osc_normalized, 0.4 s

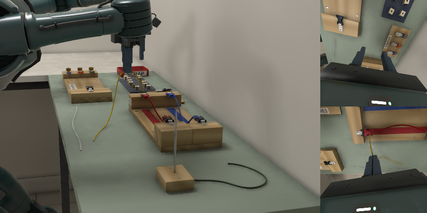R 411 62 953, 0 1 -100, 19 -98 -1, 0. L 475 262 952, 0 0 -100, 100 -1 0, 47. Base. Camera 120 -1278 1222, 27 92 -27, 96 -28 2

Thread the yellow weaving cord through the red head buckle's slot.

[0.021, -0.042, -0.010, 0.000, 0.000, 0.000, 1.00, 0.000, 0.000, 0.000, 0.000, 0.000, 0.000, 0.14, 0.000, 0.000, 0.000]
